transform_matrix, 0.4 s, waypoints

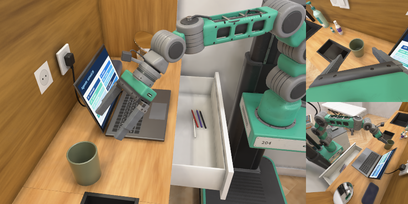R 423 -590 1073, 49 -56 -67, -75 -66 0, 110. Camera 897 -400 1522, -79 -11 -61, -14 99 -1
matrix: 0.447 -0.747 0.492 0.423 -0.500 -0.664 -0.556 -0.590 0.742 0.002 -0.670 1.073; gripper: 0.110

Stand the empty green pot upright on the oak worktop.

done
